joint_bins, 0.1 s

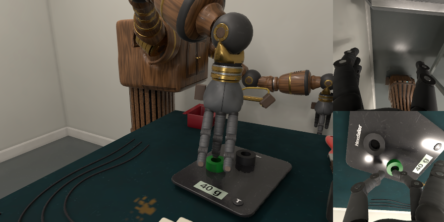R joints -39 130 72 -47 66 -123, 525 -636 836, -6 -8 -100, 34 -94 5, 15, tips 0 -17 145, 23 100 131, 0 15 146, -23 103 129. L joints 47 0 50 0 -98 90, 698 236 604, 0 0 -100, 0 -100 0, 126, tips 0 76 145, 23 -74 147, 0 -74 147, -23 -74 147. Torso joints 531. Camera 711 -1100 1077, -53 79 -30, 83 55 -3

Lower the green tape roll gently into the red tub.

126 129 128 129 126 127 31 128 128 128 128 128 128 128 128 128 128 128 128 128 129 128 128 128 128 255 128 128 128 128 128 128 128 128 128 128 128 128 128
